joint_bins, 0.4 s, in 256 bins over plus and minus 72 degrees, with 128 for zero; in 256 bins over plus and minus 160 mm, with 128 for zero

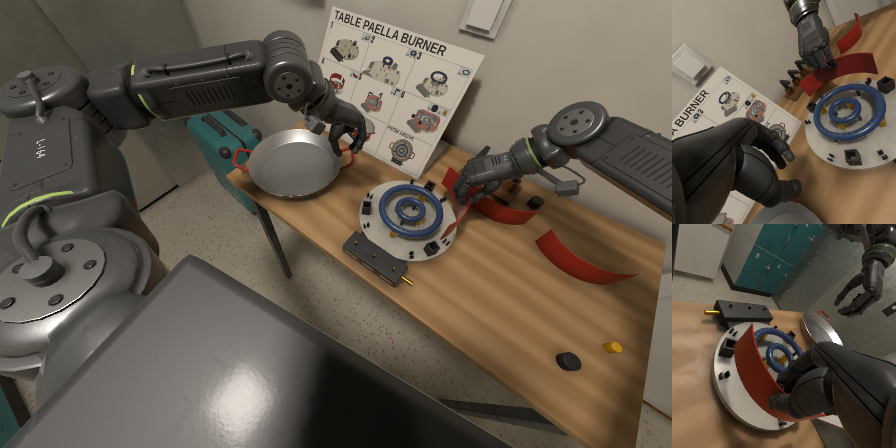R joints 88 25 -98 71 127 -67 -74, 541 -41 106, -1 1 -100, -33 94 1, 0, tips 13 32 105, 18 44 104, 4 43 104, -8 34 56, -18 33 50. L joints 81 69 -79 120 77 -59 19, 488 218 172, 0 0 -100, -83 56 0, 20, tips 12 -23 104, 20 -55 105, 5 -55 105, -8 -34 55, -18 -33 50. Torso joints 665. Base. Head 29 58. Camera 115 36 541, 47 26 -85, 49 -87 0

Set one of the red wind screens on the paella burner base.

127 127 128 127 127 128 127 0 128 128 128 128 128 128 128 128 128 128 128 128 128 128 128 128 128 128 128 128 128 128 64 128 128 128 128 128 128 128 128 128 128 128 128 128 128 128 128 128 128 128 128 128
